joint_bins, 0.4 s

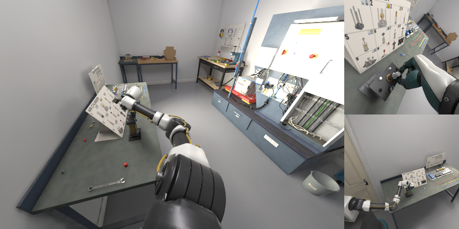R joints 20 62 82 36 -76 39, 457 -662 1040, 1 0 -100, 69 -72 1, 0, tips 10 35 125, 22 55 126, 7 45 70, -10 42 62, -21 40 56. Torso joints 391. Base. Head -74 35. Camera 21 -92 1510, 21 -79 -58, -96 -27 1

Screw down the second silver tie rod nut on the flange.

128 128 128 128 128 128 1 129 129 127 127 128 128 128 128 128 128 128 128 128 128 128 128 128 128 128 128 128
